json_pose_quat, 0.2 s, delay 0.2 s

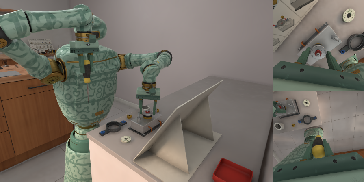R 318 -165 296, -1 0 -100, 5 -100 0, 29. L 498 51 83, 0 -1 -100, -81 -58 0, 54. Base. Camera 960 -549 447, -63 70 -32, 74 67 2
{"right": {"position": [0.318, -0.165, 0.296], "rotation": [0.000, -1.000, -0.023, 0.006], "gripper": 0.029}, "left": {"position": [0.498, 0.051, 0.083], "rotation": [0.003, 0.889, -0.458, 0.002], "gripper": 0.054}, "base": [0.000, 0.000, 0.000]}

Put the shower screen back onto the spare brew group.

{"right": {"position": [0.366, -0.112, 0.295], "rotation": [0.000, -1.000, 0.014, 0.004], "gripper": 0.019}, "left": {"position": [0.498, 0.055, 0.113], "gripper": 0.064}}
